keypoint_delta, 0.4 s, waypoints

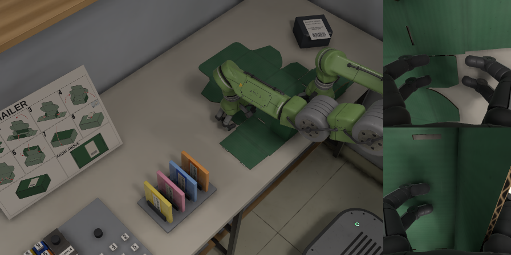R 438 1236 1001, 0 100 -1, 68 -1 -74, 47, tips 18 -31 130, 18 32 131, -18 32 131, -18 -31 130. L 166 1217 961, 21 97 12, -81 24 -53, 49, tips 18 32 131, 18 -32 131, -18 -33 130, -18 32 131. Base. Camera 1237, 0 80 60, 100 0 0

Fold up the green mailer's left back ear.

R499515501506502498512496492t500499502i500500500m500500500r500484507 L492504507507498507501498500t500500500i500500500m500500500r500501501 B500500500
